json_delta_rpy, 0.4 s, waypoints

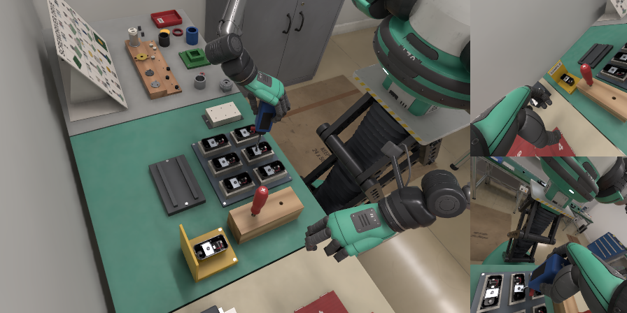R 378 -121 1001, -12 2 -99, -85 51 11, 36, tips 12 21 124, 22 71 126, 4 73 125, -14 66 122, -27 67 109. L 444 238 1011, -1 -3 -100, -97 26 0, 54, tips 15 -12 124, 23 -81 125, 6 -81 126, -10 -40 66, -21 -40 59. Base. Camera 775 337 1584, -35 -49 -80, -89 45 11

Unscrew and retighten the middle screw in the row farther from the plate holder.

{"right": {"position": {"x": -8.1, "y": -2.2, "z": 0.4}, "rotation": {"roll": -0.3, "pitch": 0.5, "yaw": -31.8}, "grip": 0.21, "thumb": {"thumb_x": 4.4, "thumb_y": 41.0, "thumb_z": -16.1}, "index": {"index_x": -1.9, "index_y": -23.6, "index_z": -7.7}, "middle": {"middle_x": 0.5, "middle_y": -15.4, "middle_z": -5.4}, "ring": {"ring_x": 0.9, "ring_y": -3.6, "ring_z": -0.9}, "little": {"little_x": 0.1, "little_y": -0.1, "little_z": 0.0}}, "left": {"position": {"x": -0.4, "y": 0.1, "z": -0.1}, "thumb": {"thumb_x": 0.1, "thumb_y": 0.6, "thumb_z": 0.0}, "index": {"index_x": 0.0, "index_y": -0.2, "index_z": 0.0}, "little": {"little_x": 0.2, "little_y": 0.0, "little_z": 0.1}}, "base": {"forward": 0.1, "left": 0.0, "turn_left": 0.0}}
